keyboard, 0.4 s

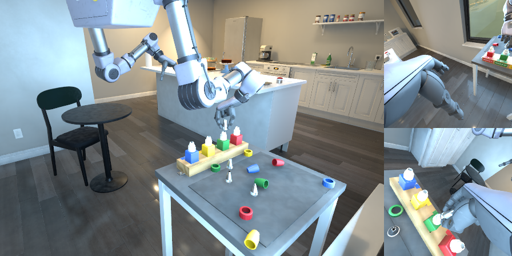R 143 345 907, 0 100 0, -89 0 45, 17, tips 15 28 124, 21 59 125, 5 61 125, -12 43 56, -28 40 51. L -117 201 1298, 9 95 -31, -98 3 -19, 96, tips 15 12 123, 26 -105 124, 5 -106 125, -16 -106 122, -40 -102 103. Base. Camera 1347, 0 37 93, 100 -1 0

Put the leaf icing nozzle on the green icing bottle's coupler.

R> a3 f14 w1 i1 j1 x15
